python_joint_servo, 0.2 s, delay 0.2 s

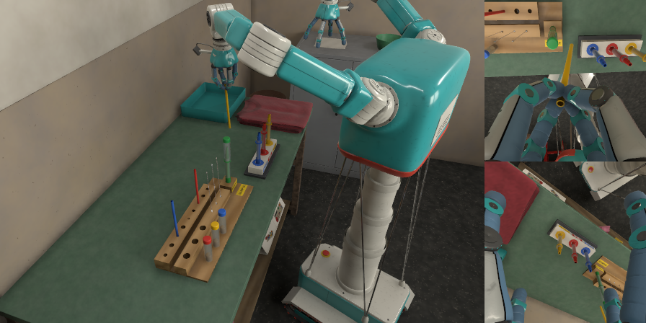R joints 113 51 -68 103 121 -101 -19, 359 -110 477, 0 0 -100, -19 98 0, 126, tips 0 -73 123, 72 0 123, 0 72 123, -72 0 123. L joints 122 76 -109 94 -57 84 9, 462 331 421, 2 -7 -100, 91 -42 5, 1, tips 0 5 122, 9 0 123, 0 -9 123, -5 0 122. Torso joints 507. Base. Camera -255 1131 903, 51 -63 -59, -78 -63 -1
right.servo_j([1.966, 0.884, -1.178, 1.797, 2.120, -1.758, -0.336])
right.gripper.move(0.126)
right.move_thumb(0.000, -0.073, 0.123)
right.move_index(0.072, 0.000, 0.123)
right.move_middle(0.000, 0.072, 0.123)
right.move_ring(-0.072, 0.000, 0.123)
left.servo_j([2.125, 1.324, -1.901, 1.636, -0.989, 1.465, 0.157])
left.gripper.move(0.001)
left.move_thumb(0.000, 0.005, 0.122)
left.move_index(0.009, 0.000, 0.123)
left.move_middle(0.000, -0.009, 0.123)
left.move_ring(-0.005, 0.000, 0.122)
torso.move(0.507)
base.move(0.000, 0.000, 0.000)

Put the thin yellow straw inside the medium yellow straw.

right.servo_j([1.965, 0.884, -1.178, 1.798, 2.120, -1.757, -0.336])
left.servo_j([2.127, 1.159, -1.836, 1.674, -0.936, 1.363, 0.351])
left.gripper.move(0.000)
left.move_thumb(0.001, -0.002, 0.118)
left.move_index(-0.013, -0.003, 0.108)
left.move_middle(0.003, 0.013, 0.108)
left.move_ring(0.005, -0.003, 0.115)
